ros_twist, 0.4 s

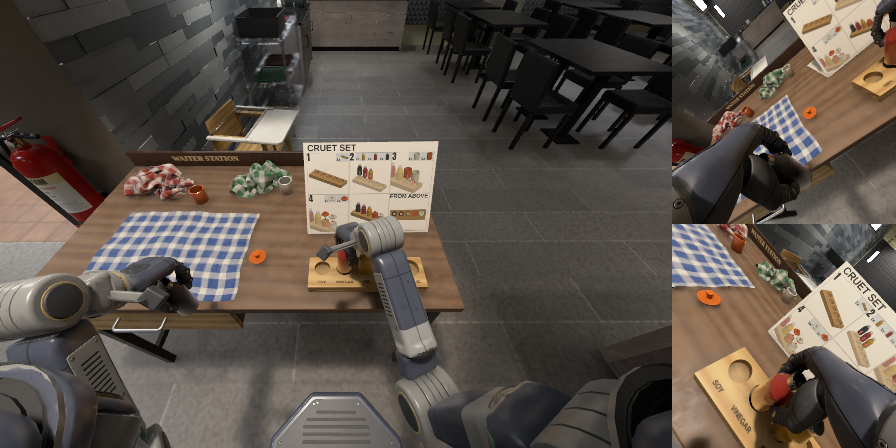R 488 -27 902, 0 -1 -100, 94 35 0, 35, tips 15 20 124, 24 72 126, 6 68 126, -10 43 56, -22 42 51. L 333 330 982, -1 0 -100, -100 0 1, 35, tips 15 -19 124, 24 -68 125, 6 -71 125, -10 -43 56, -22 -42 51. Base. Head 0 49. Camera 111 1 1460, 66 0 -75, 0 -100 0

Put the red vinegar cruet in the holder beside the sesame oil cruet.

right_twist: {linear: {x: 0.002, y: -0.001, z: -0.025}, angular: {x: 0.00, y: 0.00, z: 0.00}}
right_gripper: {position: 0.020}
right_thumb: {thumb_x: 0.000, thumb_y: 0.000, thumb_z: 0.000}
right_index: {index_x: 0.000, index_y: 0.000, index_z: 0.000}
right_middle: {middle_x: 0.000, middle_y: 0.000, middle_z: 0.000}
right_ring: {ring_x: 0.000, ring_y: 0.000, ring_z: 0.000}
right_little: {little_x: 0.000, little_y: 0.000, little_z: 0.000}
left_twist: {linear: {x: 0.000, y: 0.000, z: 0.000}, angular: {x: 0.00, y: 0.00, z: 0.00}}
left_gripper: {position: 0.021}
left_thumb: {thumb_x: 0.000, thumb_y: 0.000, thumb_z: 0.000}
left_index: {index_x: 0.000, index_y: 0.000, index_z: 0.000}
left_middle: {middle_x: 0.000, middle_y: 0.000, middle_z: 0.000}
left_ring: {ring_x: 0.000, ring_y: 0.000, ring_z: 0.000}
left_little: {little_x: 0.000, little_y: 0.000, little_z: 0.000}
cmd_vel: {linear: {x: 0.000, y: 0.000}, angular: {z: 0.000}}
head: {pan: 0.00, tilt: 0.00}
